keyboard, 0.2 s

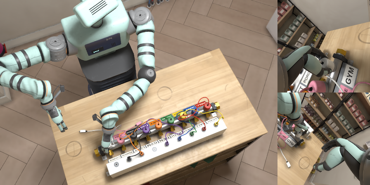R -402 1297 412, 0 100 0, 37 0 -93, 53, tips 13 6 104, 20 72 105, 6 72 105. L -219 1469 345, -1 100 0, 15 0 99, 27, tips 11 -17 104, 20 -56 105, 5 -58 105. Base. Camera 1572, -4 92 39, 100 4 0

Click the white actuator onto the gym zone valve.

L> x15 thumb -1 7 4 index 1 -3 1 middle 0 -3 1
